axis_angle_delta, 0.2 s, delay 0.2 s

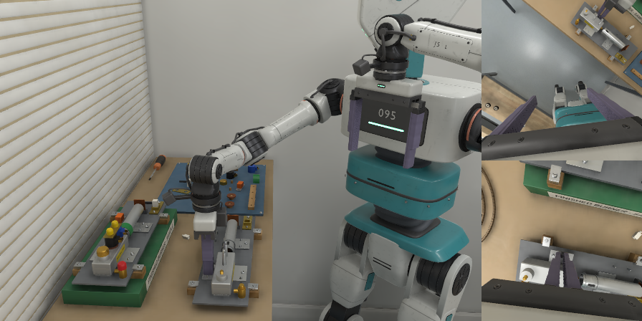R 587 -166 30, 0 0 -100, -66 -76 0, 8. L 290 78 324, 0 0 -100, 0 -100 0, 128. Base. Camera 1098 562 664, -60 -71 -37, -76 65 0

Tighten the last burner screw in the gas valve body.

right position: 0.0 0.1 -0.6; rotation: 0.14 -0.16 -0.98 0.4; gripper: 2.3
left position: 0.1 0.0 -0.1; rotation: 0.01 1.00 0.04 0.1
base: 0.0 0.0 0.0
